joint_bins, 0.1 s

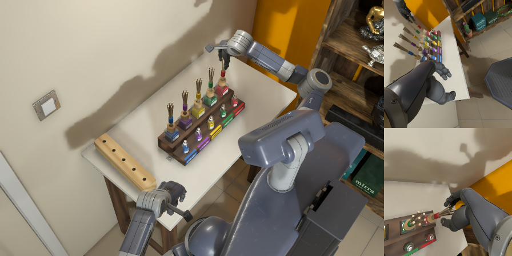R joints 68 88 -69 86 55 -88 52, 540 -462 241, 2 -2 -100, 76 -65 3, 31, tips 14 23 124, 24 69 125, 6 70 125, -10 42 57, -22 41 52. L joints 66 90 -93 132 95 -51 -12, 306 96 141, 1 -1 -100, -26 97 -1, 40, tips 15 -19 124, 24 -74 126, 6 -74 125, -10 -40 66, -21 -39 59. Torso joints 536. Base. Camera -114 533 1382, 38 -46 -80, -76 -65 1

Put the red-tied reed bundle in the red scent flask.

127 130 130 126 130 126 127 160 128 128 128 128 129 128 128 128 128 128 128 129 128 128 128 128 128 128 128 128 128 128 105 128 128 128 128 128 128 128 128 128 128 128 128 128 128 128 128 128 128 128
